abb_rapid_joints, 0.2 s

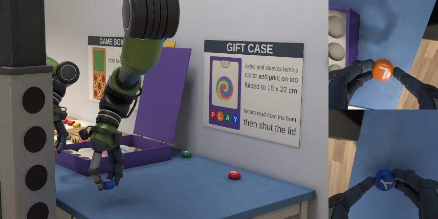R joints -58 -44 107 27 -91 40, 46 -185 66, 3 2 -100, 98 19 3, 31, tips 0 -23 145, 12 25 147, -12 25 147. L joints -30 -34 107 16 -107 25, 131 159 81, 3 -1 -100, -100 9 -3, 31, tips 0 24 145, 12 -24 147, -12 -24 146. Torso joints 835. Base. Camera -824 -1128 454, 75 64 -16, 65 -76 0
T_ROB_R: MoveAbsJ [-57.7,-44.1,106.9,27.1,-90.6,39.9], vmax, fine, tool0;
T_ROB_R: g_MoveTo 31.0;
T_ROB_R: Set_thumb [0.0,-23.2,145.0];
T_ROB_R: Set_index [11.5,24.8,146.9];
T_ROB_R: Set_middle [-11.5,25.1,146.7];
T_ROB_L: MoveAbsJ [-30.0,-34.5,106.8,16.0,-107.4,24.5], vmax, fine, tool0;
T_ROB_L: g_MoveTo 31.0;
T_ROB_L: Set_thumb [0.0,24.1,144.8];
T_ROB_L: Set_index [11.5,-24.1,146.7];
T_ROB_L: Set_middle [-11.5,-23.8,146.3];
Set_torso [834.7];
Set_base [0.0,0.0,0.0];

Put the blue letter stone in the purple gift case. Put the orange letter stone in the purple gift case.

T_ROB_R: MoveAbsJ [-56.1,-42.8,108.7,24.9,-93.9,37.9], vmax, fine, tool0;
T_ROB_R: g_MoveTo 16.1;
T_ROB_R: Set_thumb [0.0,-10.0,140.8];
T_ROB_R: Set_index [11.5,13.0,144.0];
T_ROB_R: Set_middle [-11.5,14.1,143.7];
T_ROB_L: MoveAbsJ [-33.0,-33.4,107.8,9.9,-111.0,16.5], vmax, fine, tool0;
T_ROB_L: g_MoveTo 16.3;
T_ROB_L: Set_thumb [0.0,12.4,140.8];
T_ROB_L: Set_index [11.5,-14.2,143.7];
T_ROB_L: Set_middle [-11.5,-14.3,143.4];
